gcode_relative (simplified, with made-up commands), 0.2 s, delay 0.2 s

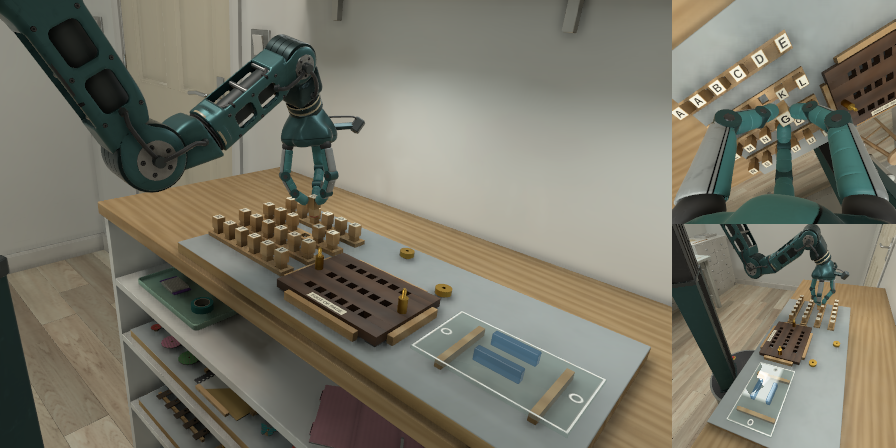R 424 -295 118, -9 -13 -99, -99 11 8, 17, tips 0 -16 152, 14 8 152, -15 9 152. Base. Camera -396 -437 402, 92 11 -37, 14 -99 6

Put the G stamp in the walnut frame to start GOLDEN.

G91 G1 X-34.5 Y-26.8 Z-0.6 A0.5 B-0.4 C0.0 S2.2
